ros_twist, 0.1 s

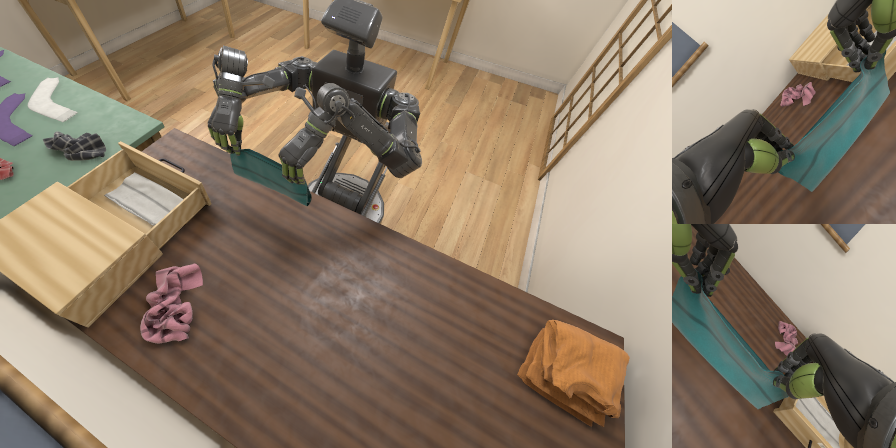R 569 -100 279, 8 3 -100, 95 30 8, 0, tips 16 39 125, 21 54 127, 3 49 126, -13 47 121, -28 49 109. L 569 96 280, 8 -3 -100, -94 32 -9, 0, tips 17 -41 125, 22 -54 127, 3 -51 125, -13 -47 122, -28 -49 109. Base. Camera 1022 448 886, -51 -24 -83, -49 87 5

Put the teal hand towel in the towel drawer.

right_twist: {linear: {x: 0.004, y: -0.005, z: -0.003}, angular: {x: 0.00, y: 0.00, z: 0.00}}
right_gripper: {position: 0.000}
right_thumb: {thumb_x: 0.000, thumb_y: 0.000, thumb_z: 0.000}
right_index: {index_x: 0.000, index_y: 0.000, index_z: 0.000}
right_middle: {middle_x: 0.000, middle_y: 0.000, middle_z: 0.000}
right_ring: {ring_x: 0.000, ring_y: 0.000, ring_z: 0.000}
right_little: {little_x: 0.000, little_y: 0.000, little_z: 0.000}
left_twist: {linear: {x: 0.005, y: -0.005, z: -0.002}, angular: {x: 0.00, y: 0.00, z: 0.00}}
left_gripper: {position: 0.000}
left_thumb: {thumb_x: 0.000, thumb_y: 0.000, thumb_z: 0.000}
left_index: {index_x: 0.000, index_y: 0.000, index_z: 0.000}
left_middle: {middle_x: 0.000, middle_y: 0.000, middle_z: 0.000}
left_ring: {ring_x: 0.000, ring_y: 0.000, ring_z: 0.000}
left_little: {little_x: 0.000, little_y: 0.000, little_z: 0.000}
cmd_vel: {linear: {x: 0.075, y: -0.265}, angular: {z: 0.00}}
